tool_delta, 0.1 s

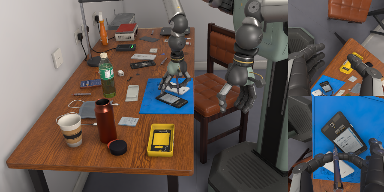R 103 705 1295, -1 100 7, -99 0 -13, 5, tips 0 -13 129, 23 81 144, 0 10 131, -23 81 144. L 245 553 862, -16 98 -8, -90 -18 -40, 52, tips 0 36 145, 23 -34 146, 0 -34 146, -23 -34 146. Base. Camera 770, -4 49 87, 100 8 0

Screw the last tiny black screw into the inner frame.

R500500502500500501495t500521483i500501499m500467468r500501500 L500500500500500500499t500500500i500500500m500500500r500500500 B500500500
